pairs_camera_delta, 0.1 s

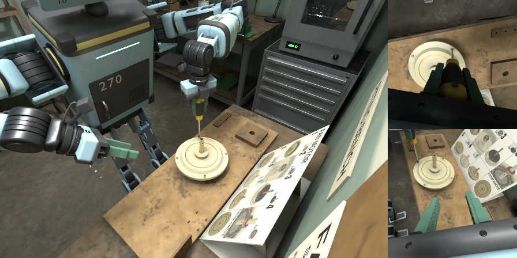R -163 55 531, 74 25 62, 57 27 -78, 46. L 18 -70 763, 2 72 70, 89 -32 31, 32. Base. Camera 694, -2 -72 -69

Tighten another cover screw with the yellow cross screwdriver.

R: position x=+0 y=+0 z=+0 | L: position x=-1 y=-5 z=-6 rotation rx=+0.0 ry=+1.1 rz=+1.0 grip=-31 | base forward=+0 left=+0 turn_left=+0.0
